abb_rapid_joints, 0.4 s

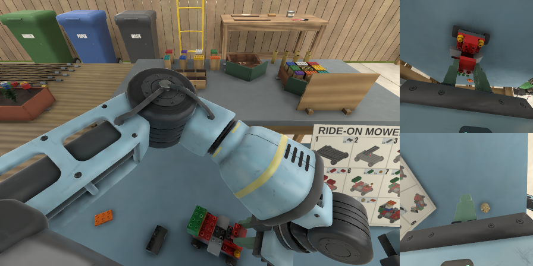R joints 124 68 -107 136 83 -81 -33, 359 -281 862, 0 -1 -100, -98 -20 0, 0. L joints 123 -11 -110 93 99 -100 8, 361 -18 852, 4 52 -85, -100 8 0, 31. Torso joints 389. Base. Head 20 43. Camera 198 28 1298, 69 25 -68, 34 -94 0
T_ROB_R: MoveAbsJ [123.5,67.6,-106.9,135.7,82.5,-80.8,-33.0], vmax, fine, tool0;
T_ROB_R: g_MoveTo 0.0;
T_ROB_L: MoveAbsJ [123.4,-11.2,-110.2,93.4,98.8,-99.9,7.9], vmax, fine, tool0;
T_ROB_L: g_MoveTo 30.8;
Set_torso [389.3];
Set_base [0.0,0.0,0.0];
Set_head [19.8,43.0];

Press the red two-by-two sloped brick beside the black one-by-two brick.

T_ROB_R: g_MoveTo 0.8;
T_ROB_L: MoveAbsJ [122.6,-11.7,-110.6,92.7,98.4,-99.4,8.4], vmax, fine, tool0;
T_ROB_L: g_MoveTo 0.7;
Set_base [0.1,0.1,0.0];
